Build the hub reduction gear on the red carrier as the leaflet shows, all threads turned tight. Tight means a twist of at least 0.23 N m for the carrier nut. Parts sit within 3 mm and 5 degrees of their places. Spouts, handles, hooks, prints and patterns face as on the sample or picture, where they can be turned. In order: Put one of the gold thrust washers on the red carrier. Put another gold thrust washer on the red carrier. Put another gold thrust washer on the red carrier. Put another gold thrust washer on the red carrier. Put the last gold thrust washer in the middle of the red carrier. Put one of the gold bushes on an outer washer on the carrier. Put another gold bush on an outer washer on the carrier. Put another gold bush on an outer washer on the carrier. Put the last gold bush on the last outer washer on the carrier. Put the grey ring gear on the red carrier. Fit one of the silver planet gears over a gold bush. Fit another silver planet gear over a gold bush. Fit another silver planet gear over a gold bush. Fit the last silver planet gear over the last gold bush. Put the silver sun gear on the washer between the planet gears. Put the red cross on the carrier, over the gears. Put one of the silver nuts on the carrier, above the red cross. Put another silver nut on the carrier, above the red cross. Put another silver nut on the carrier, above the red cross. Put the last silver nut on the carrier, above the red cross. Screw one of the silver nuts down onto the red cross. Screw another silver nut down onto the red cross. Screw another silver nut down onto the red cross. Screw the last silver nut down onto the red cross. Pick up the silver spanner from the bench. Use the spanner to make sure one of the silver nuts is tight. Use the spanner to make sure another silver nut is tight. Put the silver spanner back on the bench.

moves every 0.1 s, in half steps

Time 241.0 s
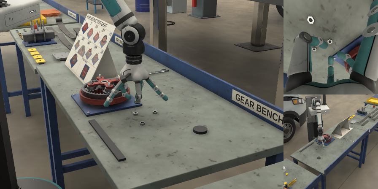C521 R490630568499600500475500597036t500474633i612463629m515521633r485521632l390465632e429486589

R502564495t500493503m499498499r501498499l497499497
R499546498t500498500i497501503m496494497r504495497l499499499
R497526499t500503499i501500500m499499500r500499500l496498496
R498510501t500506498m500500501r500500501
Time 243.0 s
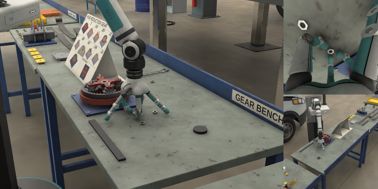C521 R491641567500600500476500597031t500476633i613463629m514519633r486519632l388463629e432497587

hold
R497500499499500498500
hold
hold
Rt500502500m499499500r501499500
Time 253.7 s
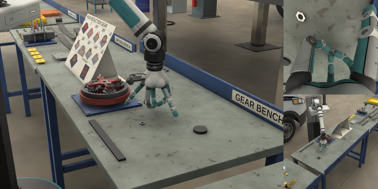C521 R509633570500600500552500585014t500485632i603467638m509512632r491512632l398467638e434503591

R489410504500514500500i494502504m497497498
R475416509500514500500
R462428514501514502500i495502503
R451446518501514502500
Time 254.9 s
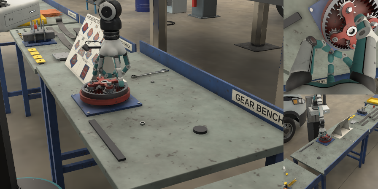C521 R467610587500600500580500560014t500485632i590471645m509513632r491512632l400467640e415460600

R400504539501516502500
R414510531500514500500
R431516524500508500500
R457520517503504501500
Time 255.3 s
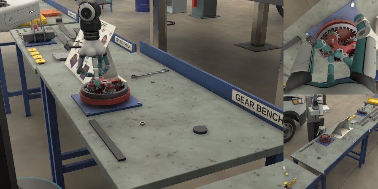C521 R449612595500600500585500552014t500485632i590471645m509513632r491512632l400467640e411455603

R479518507
R491510500501500502500
hold
hold
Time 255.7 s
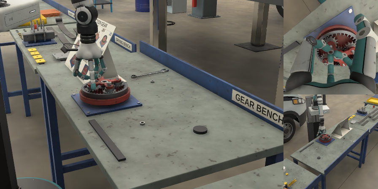C521 R446615596500600501586500551014t500485632i590471645m509513632r491512632l400467640e412457602

R498502501499500498500
R498504501
R497506499
R499506498
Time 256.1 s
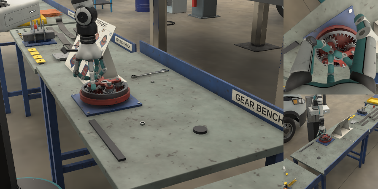C521 R446616596500600500586500551014t500485632i590471645m509513632r491512632l400467640e413457603

R499508498
R497508499
R497508499
R497506499
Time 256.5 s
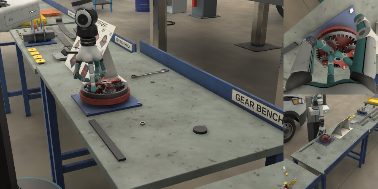C521 R446618596500600500586500551014t500485632i590471645m509513632r491512632l400467640e414459602

R497504499
R499504498500504500500
R497502499500522500500
R497500499500546500500
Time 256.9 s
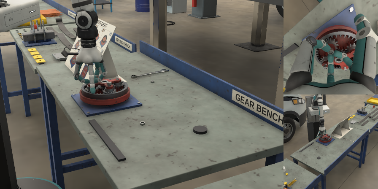C521 R447619596500600500587500549014t500485632i590471645m509512632r491512632l400467640e415460602

R497500499500574500500
R497500499500590500500
R497498499500586500500
R497498499500570500500m498496497r503498498
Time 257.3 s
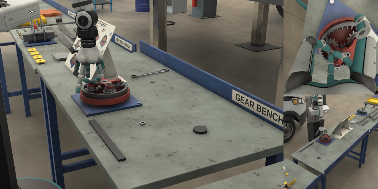C521 R447619596500600500599500488014t500485632i590471645m509512632r491512632l400467640e415460602

R497500499500540500500
hold
R498498501499502498500
hold
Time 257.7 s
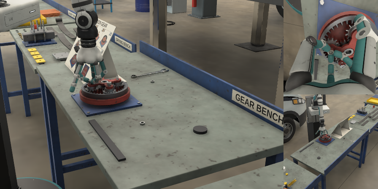C521 R446619596500600500596500471014t500485632i590471645m509512632r492512632l400468640e415460602

hold
Rt500502498m497498498
Rt500501499m499499499r501499499
Rt500499500m501500500r500501500
Rm501500500
Rt500499500m501501500r499501500
Rt500499500
Rt500496500i502499499m502503500r498503500l499500499
Rt500494500i509497496m503505500r496506500l495498496
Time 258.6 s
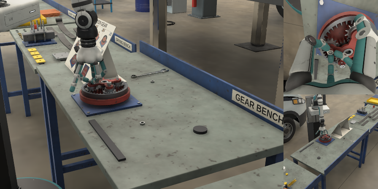C521 R447619596500600499596499471019t500482632i590471645m511514632r490514632l400468640e415460603

Ri513496493l492498494
Ri513496492r497503500l491497493
R498496496t500498500i512496491l492497493
R498486496i511496491m501501500l494498495
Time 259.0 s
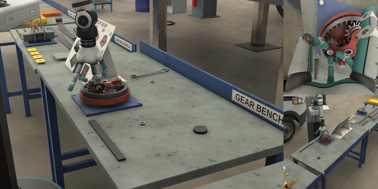C521 R447619596500600499596499471029t500477632i602467638m513518632r486519632l392465634e415459603

R502472495
R509458488500504500500i505498495l497499497
R520452478500508500500
R534464466500512500500
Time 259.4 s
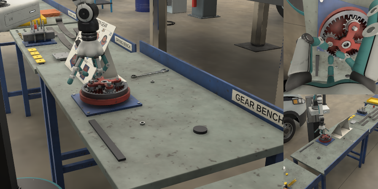C521 R449611593501600499595499468031t500476632i611464630m514519632r486519632l388464630e410455602

R547484453500514500500
R560506439501520502500i500500501
R569522430502524499500
R573532426502526499500i501500500
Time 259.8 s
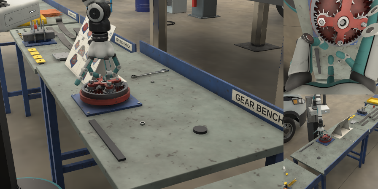C521 R462612581500600500589500455031t500476632i613463629m514519632r486519632l387463629e414460596

R573534426500528500500
R574534427497528499500
R574534427499528498500
R574536427499528498500
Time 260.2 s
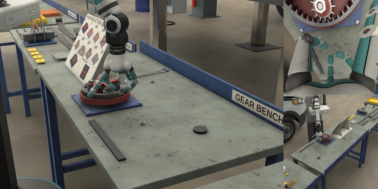C521 R478619565500600500578500437031t500476632i613464629m514519632r486519632l387463629e422474587

R572538428499526498500
R568542433499524498500
R561548441499522498500
R544552455499516498500
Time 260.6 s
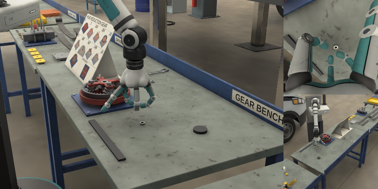C521 R491627552500600500566501425031t500476632i613464629m514519632r486519632l387463629e428494580

R529552470499510498500
R515540485
R504526495
R500510500
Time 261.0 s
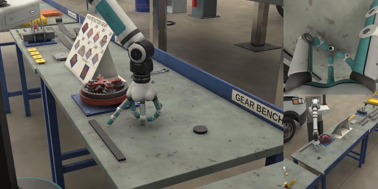C521 R497638546500600500561500421031t500476632i613464629m514519632r486519632l387463629e430505578

R498502501
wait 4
R498498501
hold
hold
R498506501
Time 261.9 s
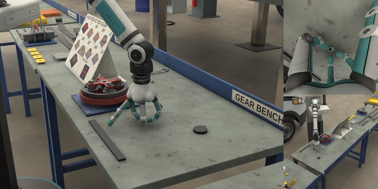C521 R497639546500600500562500421031t500476632i613464629m514519632r486519632l387463629e430506578

R498512501
R498514501
R498510501
R497506499
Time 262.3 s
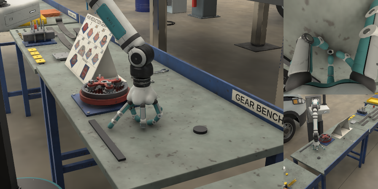C521 R497642547500600500562500421031t500476632i613464629m514519632r486519632l387463629e430508578

hold
hold
hold
Rt500503501m498498501r502498501
Rt500507501m496495501r504495501
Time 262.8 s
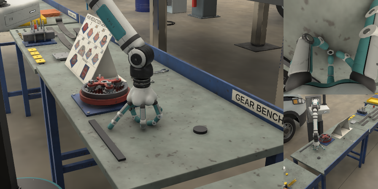C521 R497642546500600500562500421029t500478633i613464629m513518633r487518633l387463629e430509578

R498498501t500510500m494492500r506492500
Rt500501499m499499499r501499499
Rt500503498i499500501m498497498r502497498l502501502
Rt500504497i496501504m497496497r503496497l506502505
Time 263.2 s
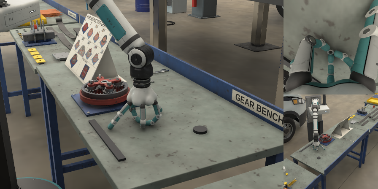C521 R497642547500600500562500421017t500483632i612464630m510513632r490514632l388464630e430509578

R498492501t500506497i492502507
R498482501r503496498l506502505
R496466502i493502506l506502505
R492450507500502500500t500503498i494502505r502497498l506502505
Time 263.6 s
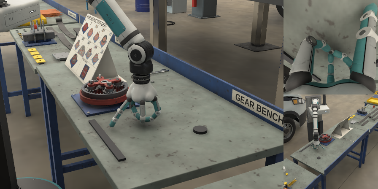C521 R497637547500600500561500421014t500485631i604466637m509512632r491513632l396466636e430505578

R488434516t500502499m498498499l506502504
R482430526500502500500l506502504
R475434537m498498498l506502504
R467444548501504502500t500503498l507502504
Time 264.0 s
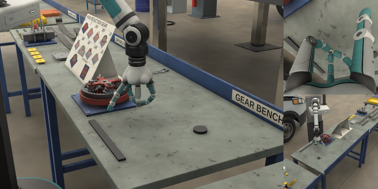C521 R493623553501600500560499420014t500485632i600467640m509512632r491513632l403468641e427490582

R459454559501504502500
R454466566500504500500
R448472576500504500500i500500499l504501502
R444476581501504502500
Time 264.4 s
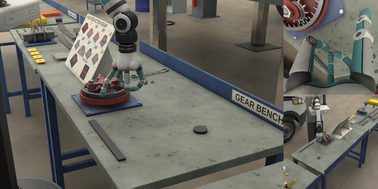C521 R483616569501600499557499418014t500485632i598468641m509512632r491513632l408470644e423476589

R442478585501504502500
R441478587503504501500l502501501
R441476587502504499500
R442476585500506500500i504499497
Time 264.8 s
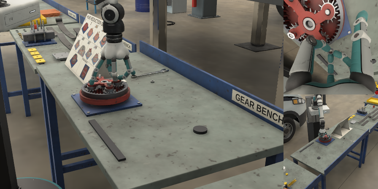C521 R473612585501600500555499417014t500485632i595469643m509512632r491513632l410471645e418464599

R442478585
R442480585501504502500t500504498m498497498
R444486581501504502500
R447496575r503497497
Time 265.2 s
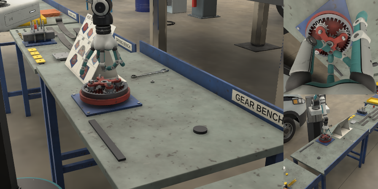C521 R459609606500600499552499415014t500485632i595469643m509512632r491513632l410471645e413456609

R456510561502502499500t500504497r503496497
R469524542
R479530525l501500500
R491526512
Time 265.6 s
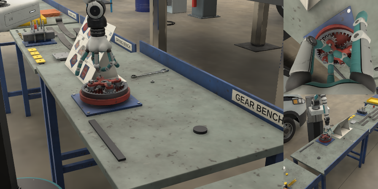C521 R454613614501600500551499414014t500485632i595469643m509512632r491513632l411471645e413457615

R495516503
hold
hold
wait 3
R498498496
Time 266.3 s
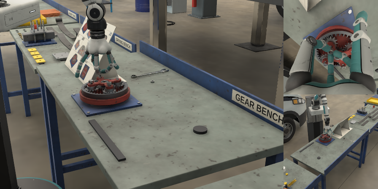C521 R454615615501600500551500414014t500485632i595469643m509512632r491513632l411471645e415458615

hold
hold
hold
R498502496
R497504495501500502500
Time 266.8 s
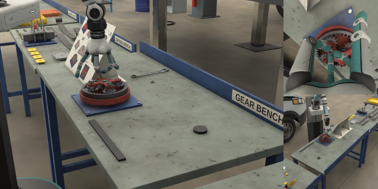C521 R454615615501600500551500414014t500485632i595469643m509512632r491513632l411471645e415458615

R495506496
R496506497
R497506499
R497506499
